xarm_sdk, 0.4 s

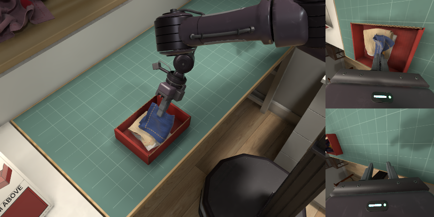R 366 -290 122, 0 53 -85, 0 -85 -53, 39. L 409 269 85, 0 52 -85, 0 -85 -52, 3. Base. Camera -25 783 979, 39 -47 -79, -74 -67 3
right.set_servo_cartesian([366.4, -290.1, 121.8, -147.7, -0.2, 0.1])
right.set_gripper_position(298)
left.set_servo_cartesian([409.4, 269.5, 85.1, -148.8, 0.0, 0.4])
left.set_gripper_position(20)
base.move(0.0, 0.0, 0.0)

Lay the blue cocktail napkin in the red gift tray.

right.set_servo_cartesian([366.4, -289.9, 121.8, -147.7, -0.1, 0.1])
left.set_servo_cartesian([410.1, 255.6, 63.2, -148.2, -0.1, 0.4])
left.set_gripper_position(25)
base.move(0.0, -0.1, 0.0)
